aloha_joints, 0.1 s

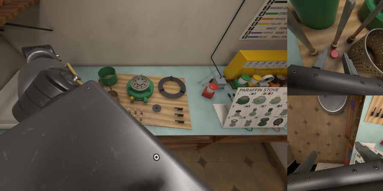R joints 133 43 -113 139 -72 26 -148, 375 -275 444, 0 0 -100, 48 88 0, 110. L joints 27 78 -131 83 57 -11 -84, 240 646 44, 68 5 -73, 8 -100 1, 42. Torso joints 896. Base. Head 43 56. Camera 102 49 780, 41 39 -83, 69 -73 0
[0.467, 1.355, -2.290, 1.447, 0.991, -0.191, -1.462, 0.38, 2.323, 0.756, -1.975, 2.420, -1.260, 0.450, -2.587, 1.00, 0.896, 0.000, 0.000, 0.000, 0.759, 0.970]

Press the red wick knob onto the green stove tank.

[0.399, 1.334, -2.198, 1.411, 0.962, -0.184, -1.455, 0.38, 2.322, 0.756, -1.976, 2.421, -1.260, 0.449, -2.586, 1.00, 0.896, 0.000, 0.000, 0.000, 0.758, 0.970]
